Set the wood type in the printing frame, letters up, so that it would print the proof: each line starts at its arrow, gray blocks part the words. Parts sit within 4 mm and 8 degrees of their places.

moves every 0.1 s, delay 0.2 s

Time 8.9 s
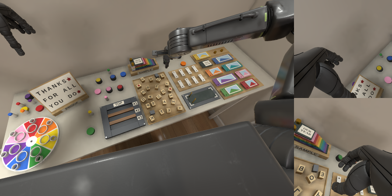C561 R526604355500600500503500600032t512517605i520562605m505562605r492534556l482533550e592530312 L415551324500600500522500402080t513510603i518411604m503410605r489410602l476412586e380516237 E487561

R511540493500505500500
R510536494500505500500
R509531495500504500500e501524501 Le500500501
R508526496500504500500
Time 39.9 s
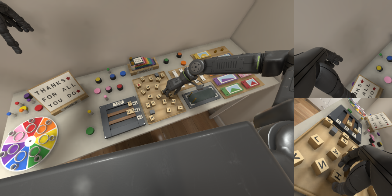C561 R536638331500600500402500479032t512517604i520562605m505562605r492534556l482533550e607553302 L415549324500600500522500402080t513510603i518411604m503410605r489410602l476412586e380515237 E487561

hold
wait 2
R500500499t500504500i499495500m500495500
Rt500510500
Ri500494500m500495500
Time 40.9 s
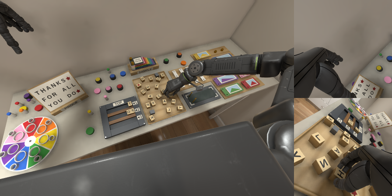C561 R536640331500600500402500479018t513525604i520556606m505556605r492534556l482533550e607554302 L415549324500600500522500402080t513510603i518411604m503410605r489410602l476412586e380515237 E487561

R501485499t501513496i499497498m500497498r500500497l501500498
R500475499i499496499e505487496
R498469498i499494499m500495498l501500498
R491468497r500500498l501500498
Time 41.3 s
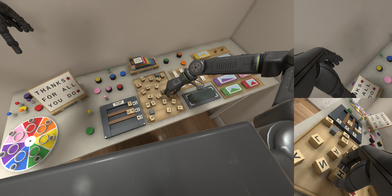C561 R536637331500600500402500479017t513526604i520555605m505555605r492534555l482533549e607553302 L415549324500600500522500402080t513510603i518411604m503410605r489410602l476412586e380515237 E487561

R482472495500499500500t501509497r500500498
R469481491500498500500t501510497r500500498l500500498
R456490488500497500500e474490525
R445496485500497500500r500500498l500500498
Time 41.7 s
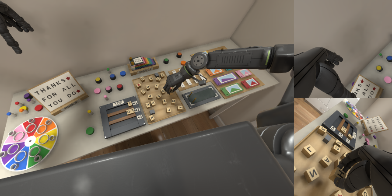C561 R533627331500600500402500479016t513527604i520555605m506555605r492534552l483533547e608548301 L415549324500600500522500402080t513510603i518411604m503410605r489410602l476412586e380515237 E487561

R437499482500496500500
R434499481500496500500e446493536
R432500481500496501500r500501498l500501499e439493534
R432500481500496501500e434492530
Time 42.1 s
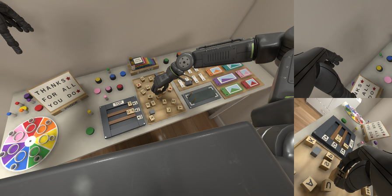C561 R515625326501600500403501475016t513527604i520555605m506555605r492534550l482533545e597545311 L415549324500600500522500402080t513510603i518411604m503410605r489410602l476412586e380515237 E487561

R433502481500496501500
R436506481500496501500
R440511483500497501500r500501499l500501499
R450514486501498501500e446510507
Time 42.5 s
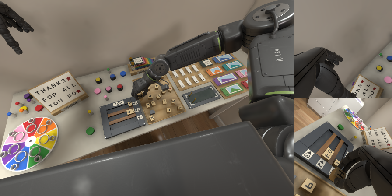C561 R490625320501600500405501470016t513527604i520555605m506555605r492535548l482534544e574542322 L415549324500600500522500402080t513510603i518411604m503410605r489410602l476412586e380516237 E487561

R462515489501498501500e457510504
R478513493e472508501
R489509496
R497507498
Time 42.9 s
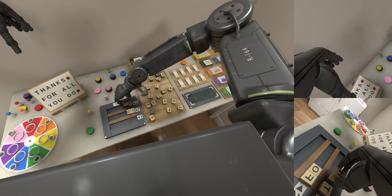C561 R472629314501600500406501467016t513527604i520555605m506555605r492536548l482535543e554544326 L415549324500600500522500402080t513510603i518411604m503410605r489410602l476412586e380515237 E487561

R500502499500500501500
hold
hold
R501499499
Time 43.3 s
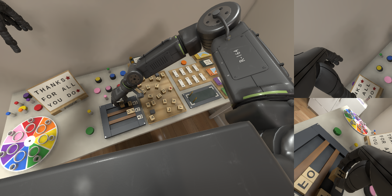C561 R468631314500600500406500466016t513527604i520555605m506555605r492536547l482535543e550545326 L415548324500600500522500402080t513510603i518411604m503410605r489410602l476412586e380515237 E487561

hold
hold
R502499499
hold
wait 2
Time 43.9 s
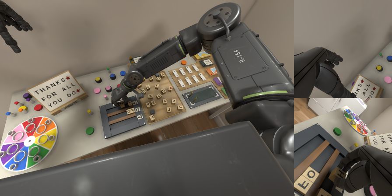C561 R469631314500600500406500466016t513527604i520555605m506555605r492536547l482535543e551545326 L415548324500600500522500402080t513510603i518411604m503410605r489410602l476412586e380515237 E487561

hold
R502502500497500503500
R503504500495500505500
R503506501495501506500
R503506500
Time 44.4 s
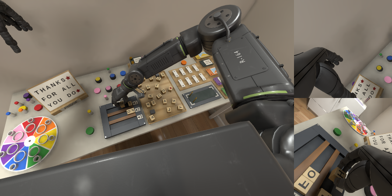C561 R469632314498600498406498466016t513527604i520555605m506555605r492536547l482535543e552546326 L415548324500600500522500402080t513510603i518411604m503410605r489410602l476412586e380515237 E487561

R501506499
R500505499
R500504499
R501503499
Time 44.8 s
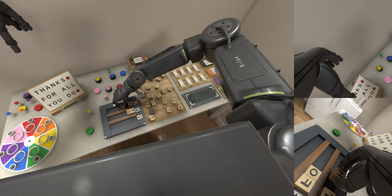C561 R469634314494600495406493467016t513527604i520555605m506555605r492536547l482535543e556553326 L415548324500600500522500402080t513510603i518411604m503410605r489410602l476412586e380515237 E487561

hold
R502501499
R501501499
R501502499
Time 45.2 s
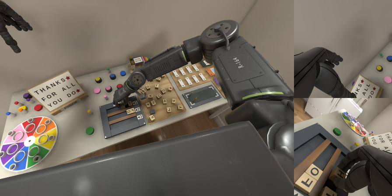C561 R469635314494600495406493467016t513527604i520555605m506555605r492536547l482535543e556555326 L415548324500600500522500402080t513510603i518411604m503410605r489410602l476412586e380515237 E487561

R501504499
R501506499
R501506499
hold
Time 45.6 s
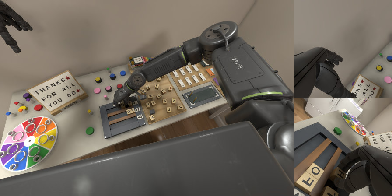C561 R469637314494600495406493467016t513527604i520555605m506555605r492536547l482535543e556555326 L415548324500600500522500402080t513510603i518411604m503410605r489410602l476412586e380515237 E487561

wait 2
R501500499t501506498i500496499m499497499
Rt500501500i500499500m500499500
Rt500499500i500501500m500501500
R501499499t500499500i500502500m500502500
R501494499t500498500i500503500m500503500
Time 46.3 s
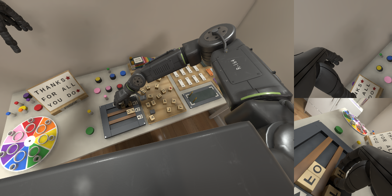C561 R469638314494600495406493467017t513526604i520555605m505555605r492536547l482535543e555557325 L415548324500600500522500402080t513510603i518411604m503410605r489410602l476412586e380515237 E487561

R501488499t500498500i500503500m500503500
R502480500t500494500i500505500m500505500r500500501l500500501
R505475500t500494500m500503500r500499504l501498502e505481501
R512474503500502499500m500502500r500499503l500499504e513479500
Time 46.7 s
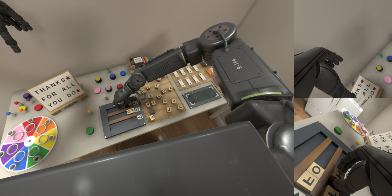C561 R469637314494600495406493467022t512524604i520558606m505558605r492536547l482535543e556556325 L415548324500600500522500402080t513510603i518411604m503410605r489410602l476412586e380515237 E487561

R520478507501504499500t500497500r500497503l500499503e520479499
R532485512501507499500r500499504e530483496
R543493516501509499500l500500503e535484494
R551498519501510498500e541487491
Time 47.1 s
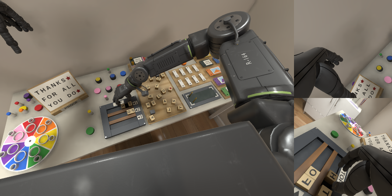C561 R472629315495600495405494469031t512518604i520562606m505561605r492534551l482533546e560549326 L415549324500600500522500402080t513510603i518411604m503410605r489410602l476412586e380515237 E487561

R554501520502511497500r500500502l500500503e547496487
R553507520502511497500e548509484
R550511518502511497500e547517482
R541514515501509498500
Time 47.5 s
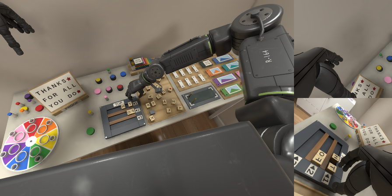C561 R489628322496600498402496481032t512517604i520562606m505561605r492534554l482533549e574545322 L415550324500600500522500402080t513510603i518411604m503410605r489410602l476412586e380516237 E487561

R532516511501507498500
R519514507501504498500
R510511503
R503506501
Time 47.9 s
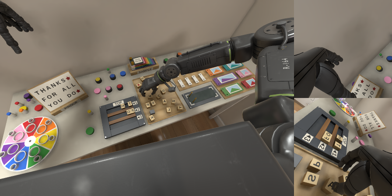C561 R504632328498600500400498492032t512517604i520562606m505561605r492533555l482533550e588549317 L415549324500600500522500402080t513510603i518411604m503410605r489410602l476412586e380515237 E487561

hold
hold
hold
hold
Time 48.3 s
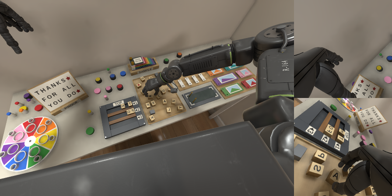C561 R507635329500600500400500494032t512517604i520562606m505561605r492533555l482533550e590550316 L415549324500600500522500402080t513510603i518411604m503410605r489410602l476412586e380515237 E487561

hold
R500500499
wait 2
R500501499
R499503498
R498505498e497508501
R499506499e499509500
R500506499e499508500
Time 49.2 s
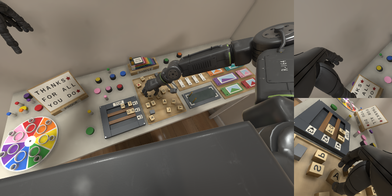C561 R506636329500600500400500494032t512517604i520562606m505561605r492533555l482533550e589551316 L415549324500600500522500402080t513510603i518411604m503410605r489410602l476412586e380515237 E487561

R501506499e499507500
R500506499e499507500
R500505499e499506500
Re499504500
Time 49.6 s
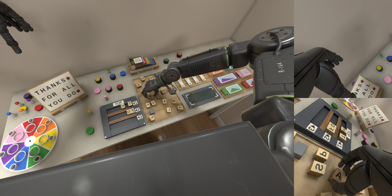C561 R506638329500600500400500494032t512517604i520562606m505561605r492533555l482533550e589553316 L415549324500600500522500402080t513510603i518411604m503410605r489410602l476412586e380515237 E487561

hold
hold
hold
Rt500503500i500496500m500497500
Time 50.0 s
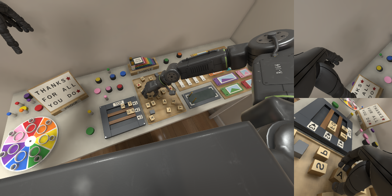C561 R506640329500600500400500494032t512517604i520562606m505561605r492533555l482533550e589555316 L415549324500600500522500402080t513510603i518411604m503410605r489410602l476412586e380516237 E487561

R501500499t500504500i500494500m500495500
hold
R500499499t500504500i500496500m500495500
R500493499t501500500i500499500m500499500
R500486499t501505499i499497499m500498499r500500499l501500499
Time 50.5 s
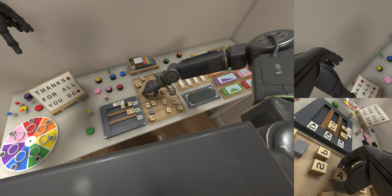C561 R506640329500600500400500494024t512520604i520557606m505557605r492533555l482533550e589555316 L415549324500600500522500402080t513510603i518411604m503410605r489410602l476412586e380516237 E487561

R500477499t501510497i499495498m500497498r500500498l501500498
R499471498500501500500t501512497i499494498m500496498r500500497
R494470496500506500500l500500498
R487473493500512500500i499494499m500495499r500500498l500500498e498486502
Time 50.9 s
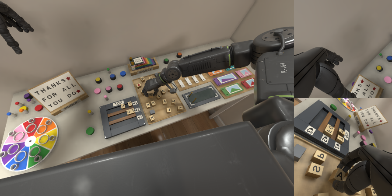C561 R506634329500600500400500494022t513521604i520556605m505556605r492533554l482533549e590553315 L415549324500600500522500402080t513510603i518411604m503410605r489410602l476412586e380516237 E487561

R477483489500520499500r500500498l500500498e491499505 Le501500502
R467492485499527499500r500500498l500500498e485518507 Le501500502
R458497481500535500500e475537510
R451498480501542501500r500500498l500501498e462544513
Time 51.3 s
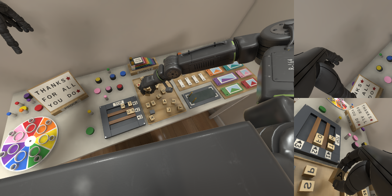C561 R501626327501600500401501511022t513522604i520556605m506556605r492533551l482533547e590548316 L415549324500600500522500402080t513510603i518411604m503410605r489410602l476412586e380515237 E487561

R447498480501546502500e445546514
R446500479501547502500e428538514
R448504478501545501500r499501498l500501498e416524512
R451509478501542501500e406498510
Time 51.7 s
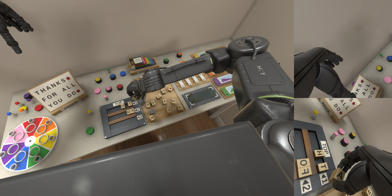C561 R483626320501600499418502558022t513522604i520556605m506556605r492533549l482534544e577562320 L415549324500600500522500402080t513510603i518411604m503410605r489410602l476412586e380515237 E487561

R460512481501534500500e410475506
R470514486501527500500e421464500
R483512492501517500500t500511497m499495498r500501500e446472496
R492509496501510500500e470485496
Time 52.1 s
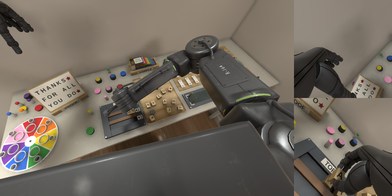C561 R467629313500600499455501589022t513522604i520556605m506556605r491534548l482535543e546564324 L415549324500600500522500402080t513510603i518411604m503410605r489410602l476412586e380515237 E487561

Re486494497
hold
hold
R501500499t500510498i500494498r500501499
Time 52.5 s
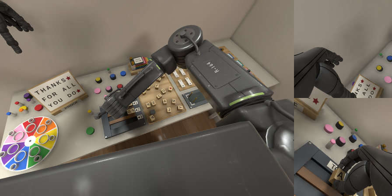C561 R463632312500600500466500594022t512522604i519556605m505556605r492535548l482535543e532557323 L415549324500600500522500402080t513510603i518411604m503410605r489410602l476412586e380515237 E487561

hold
hold
hold
hold
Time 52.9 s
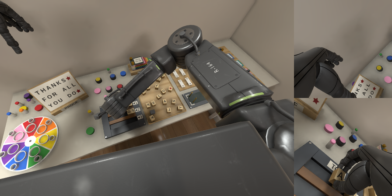C561 R463632312500600500466500594022t511521604i520555605m505556605r492536547l482535543e531556323 L415549324500600500522500402080t513510603i518411604m503410605r489410602l476412586e380515237 E487561

R502499500
Rt502512497
hold
hold
R501501499500501500500
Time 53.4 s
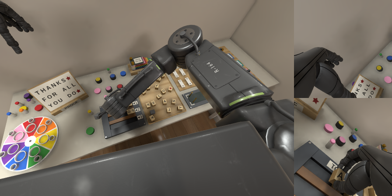C561 R463632312500600500466500594022t511521604i520555605m505556605r492536547l482535543e532556323 L415549324500600500522500402080t513510603i518411604m503410605r489410602l476412586e380515237 E487561

R500503498500503500500
R500505498500503500500e494502498
R500506499e493499498
R501506500500501500500e496499499
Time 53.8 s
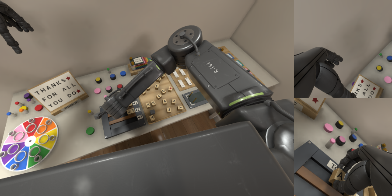C561 R463633312501600500468500595022t512521604i520555605m505556605r492536547l482535543e531557323 L415549324500600500522500402080t513510603i518411604m503410605r489410602l476412586e380515237 E487561

R502506500e497500499
R502505499e496498499
R502505499e495496499
R502505499e496498499
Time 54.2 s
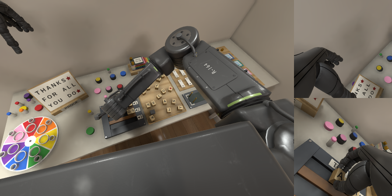C561 R463635312501600500469500595022t512521604i520555605m505556605r492536547l482535543e530557322 L415549324500600500522500402080t513510603i518411604m503410605r489410602l476412586e380515237 E487561

R502506500e497500499
R503507500
R504507500
R507505500t501509498
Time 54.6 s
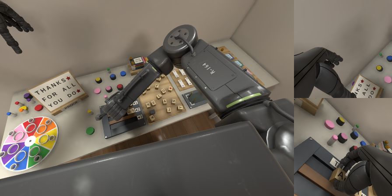C561 R463637312501600500469500595021t512522604i520556605m505557605r492536547l482535543e528556322 L415549324500600500522500402080t513510603i518411604m503410605r489410602l476412586e380515237 E487561

R508503500
R499498499
hold
hold
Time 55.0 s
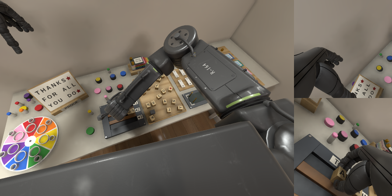C561 R465638312501600500470500595022t512522604i520557605m505557605r492536547l482535543e529556322 L415549324500600500522500402080t513510603i518411604m503410605r489410602l476412586e380515237 E487561

hold
hold
hold
R503499500501500501500
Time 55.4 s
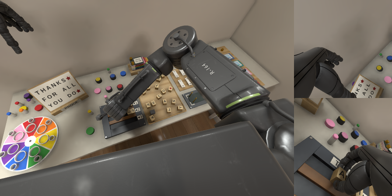C561 R463638312501600500469500595022t512521604i520556605m505556605r492536547l482535543e528556322 L415549324500600500522500402080t513510603i518411604m503410605r489410602l476412586e380515237 E487561

R505500500502500501500
R507500500503500501500
R508501501503501501500
R508501501503501501500
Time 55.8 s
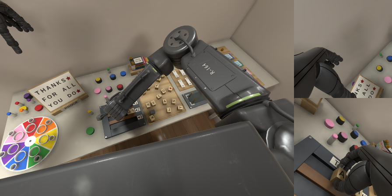C561 R464638312500600501469499595022t512521604i520556605m505556605r492536547l482535543e529556322 L415549324500600500522500402080t513510603i518411604m503410605r489410602l476412586e380515237 E487561

R508501500503501501500e500499500
R508501500503500501500e499497500
R508501500503500501500e499497500
R508502500503500501500e500499500
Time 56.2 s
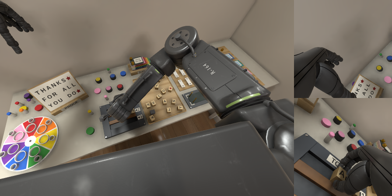C561 R466638313499600504470495595022t512521604i520556605m505556605r492536547l482535543e530557322 L415549324500600500522500402080t513510603i518411604m503410605r489410602l476412586e380515237 E487561

R507502500503501501500
hold
R503501500501500501500
hold
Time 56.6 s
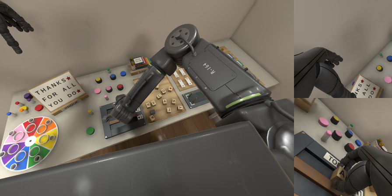C561 R469638313498600508471492595022t512522604i520556605m505557605r492536547l482535543e530556322 L415549324500600500522500402080t513510603i518411604m503410605r489410602l476412586e380515237 E487561

hold
hold
R501500498
R502498498e498496500
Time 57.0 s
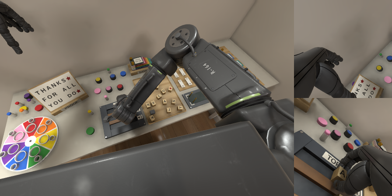C561 R469639314497600509471491595022t512522604i520556605m505557605r492536547l482535543e530556323 L415549324500600500522500402080t513510603i518411604m503410605r489410602l476412586e380515237 E487561

R502496498e497492500
R500496497501500500500e493490499
R498497497502500501500e490494497
R496498497503500502500e488496496
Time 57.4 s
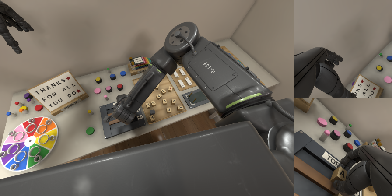C561 R469638313497600509471491595022t512522604i520556605m505557605r492536547l482535543e530554322 L415549324500600500522500402080t513510603i518411604m503410605r489410602l476412586e380515237 E487561

R495499497503500502500e488496496
R494499497502500502500e486494495
R495499497502500502500e487495495
R495499497503500502500e487495495
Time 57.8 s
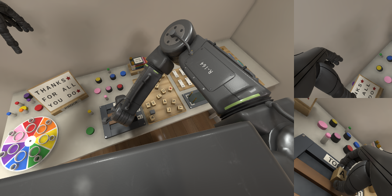C561 R467637312495599512471487595022t512521604i520556605m505556605r492536547l482535543e526552321 L415549324500600500522500402080t513510603i518411604m503410605r489410602l476412586e380515237 E487561

R495499497503499503500e488495495
R495499496503499503500e486493494
R495500496t502511498i499494499e487494494
R496501497502500502500e491498496
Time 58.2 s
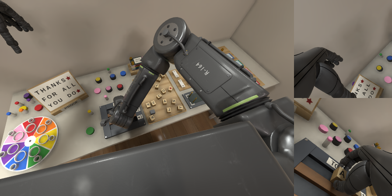C561 R465637312492599515471483594022t512521604i520556605m505556605r492536547l482535543e521550320 L415549324500600500522500402080t513510603i518411604m503410605r489410602l476412586e380515237 E487561

R498502499e496502498
R501504500e498503499
R503505500e500503500
R505504500e502503501
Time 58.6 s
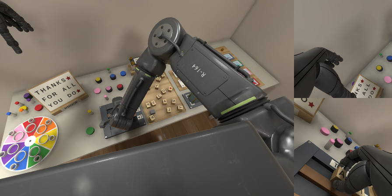C561 R463638311490598517471481594022t512521604i520556605m505556605r492536547l482535543e518549318 L415549324500600500522500402080t513510603i518411604m503410605r489410602l476412586e380515237 E487561

R506503501e504503502
R507502501
R508502502
R508502502
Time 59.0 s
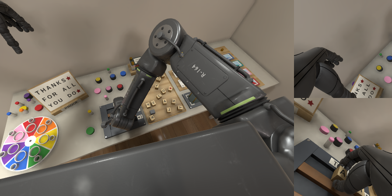C561 R465638312490598517471480594022t513521604i520556606m505556605r492536547l482535543e518550318 L415549324500600500522500402080t513510603i518411604m503410605r489410602l476412586e380515237 E487561

R508502502t499511497
R508502501
R508502501
R508501502
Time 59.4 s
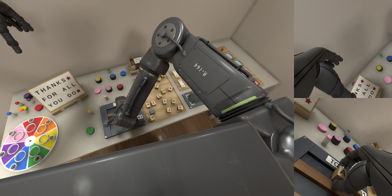C561 R467638312490598517471481594022t513522604i520556606m505557605r492536547l482535543e520550319 L415549324500600500522500402080t513510603i518411604m503410605r489410602l476412586e380515237 E487561

R506501501
hold
hold
hold
